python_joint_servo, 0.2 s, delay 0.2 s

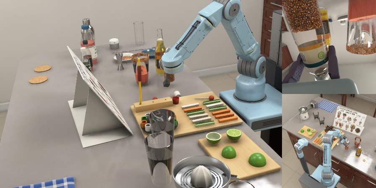R joints -32 29 -17 104 -86 101 98, 515 -11 117, -3 -93 -37, 100 -1 -6, 48. Torso joints 456. Base. Camera 930 1490 714, -18 -89 -43, -97 23 -8
arm.servo_j([-0.566, 0.512, -0.296, 1.819, -1.502, 1.767, 1.713])
arm.gripper.move(0.048)
torso.move(0.456)
base.move(0.000, 0.000, 0.000)

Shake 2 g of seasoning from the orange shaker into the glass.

arm.servo_j([-0.532, 0.473, -0.343, 1.859, -1.535, 1.775, 1.386])
arm.gripper.move(0.038)
